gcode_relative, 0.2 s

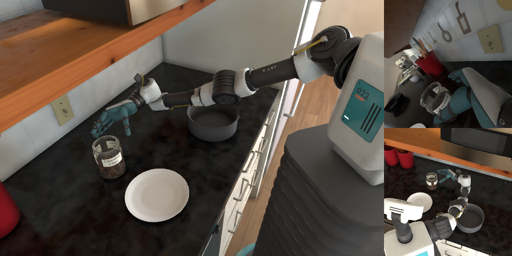R 599 -427 119, 32 88 -34, 94 -34 0, 96, tips 15 -12 123, 21 106 124, 4 106 125, -13 107 122, -28 104 102. Camera 544 307 705, -23 -73 -64, -95 31 0

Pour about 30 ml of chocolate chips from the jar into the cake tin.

G91 G1 X6.2 Y16.7 Z-15.3
